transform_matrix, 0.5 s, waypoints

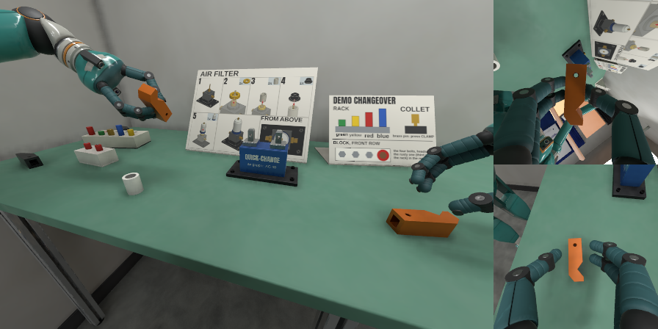R 509 -101 75, -28 59 -76, 91 42 0, 41, tips 0 -30 145, 12 28 146, -12 28 146. L 429 430 177, 40 -72 -56, 77 -7 64, 22, tips 0 19 145, 12 -20 146, -12 -20 146. Base. Head 30 26. Camera 188 46 218, 78 45 -43, 50 -87 0
right matrix: -0.322 0.905 -0.277 0.509 0.684 0.425 0.593 -0.101 0.655 0.002 -0.756 0.075; gripper: 0.041; thumb: 0.000 -0.030 0.145; index: 0.012 0.028 0.146; middle: -0.012 0.028 0.146
left matrix: 0.501 0.768 0.400 0.429 0.687 -0.072 -0.723 0.430 -0.527 0.637 -0.563 0.177; gripper: 0.022; thumb: 0.000 0.019 0.145; index: 0.012 -0.020 0.146; middle: -0.012 -0.020 0.146
base: 0.000 0.000 0.000
head: 0.525 0.449

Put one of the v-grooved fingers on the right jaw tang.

right matrix: -0.322 0.905 -0.277 0.509 0.683 0.425 0.594 -0.101 0.655 0.002 -0.756 0.076; gripper: 0.042; thumb: 0.000 -0.029 0.145; index: 0.012 0.029 0.147; middle: -0.012 0.029 0.147
left matrix: 0.541 0.652 0.531 0.462 0.355 0.394 -0.847 0.360 -0.762 0.647 -0.019 0.226; gripper: 0.007; thumb: 0.000 -0.007 0.132; index: 0.012 0.002 0.137; middle: -0.012 0.002 0.137
